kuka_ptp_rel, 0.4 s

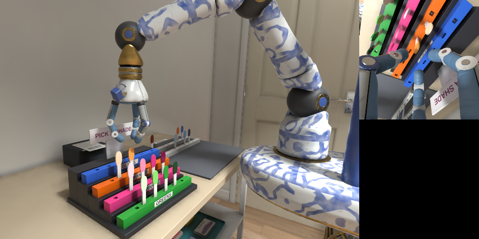R joints -49 33 -8 84 6 63 42, 438 361 175, 0 2 -100, 100 -5 0, 34, tips 0 -27 147, 21 12 147, -21 12 147. Torso joints 516. Base. Camera 28 758 325, 53 -83 -18, -84 -55 3

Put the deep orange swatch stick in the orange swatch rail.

PTP_REL {A1 6.95, A2 -5.52, A3 -1.83, A4 4.46, A5 0.09, A6 1.19, A7 -9.37}
GRIP(35.7)
